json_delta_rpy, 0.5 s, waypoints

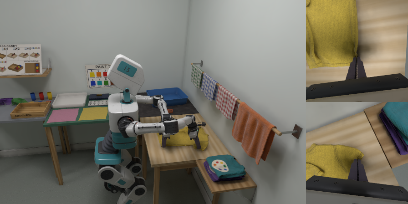R 596 -208 17, 35 -8 -93, -48 -87 -10, 3. L 333 -145 14, 0 10 -100, 0 -100 -10, 4. Base. Camera -12 -1416 1024, 17 88 -44, 98 -18 2

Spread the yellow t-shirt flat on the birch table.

{"right": {"position": {"x": 0.3, "y": 10.6, "z": 23.2}, "rotation": {"roll": -1.5, "pitch": 1.2, "yaw": 5.2}, "grip": 0.04}, "left": {"position": {"x": 0.2, "y": 6.7, "z": 9.0}, "rotation": {"roll": -3.4, "pitch": -0.4, "yaw": 0.1}, "grip": 0.05}, "base": {"forward": -0.1, "left": 0.0, "turn_left": 0.0}}
